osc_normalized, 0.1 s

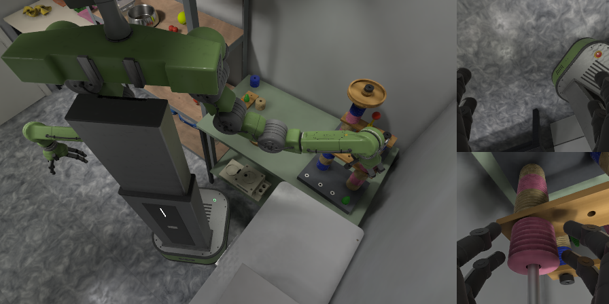R 63 -805 980, 23 -36 -90, 84 54 0, 65, tips 19 -41 146, 18 41 147, -18 41 146, -18 -41 146. L 11 507 842, 0 0 -100, 51 -86 0, 126, tips 18 74 147, 18 -74 147, -18 -74 147, -18 74 147. Base. Camera -546 -357 1942, 53 9 -84, 12 -99 -3

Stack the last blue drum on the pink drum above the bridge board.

[0.005, 0.050, 0.058, 0.000, 0.000, 0.000, -0.05, 0.000, 0.000, 0.000, 0.000, 0.000, 0.000, 0.000, 0.000, 0.000, 0.000, 0.000, 0.000, 0.000, 0.000, 0.000, 0.000, 0.000, 0.000, -1.00, 0.000, 0.000, 0.000, 0.000, 0.000, 0.000, 0.000, 0.000, 0.000, 0.000, 0.000, 0.000, 0.000, 0.000, 0.000]
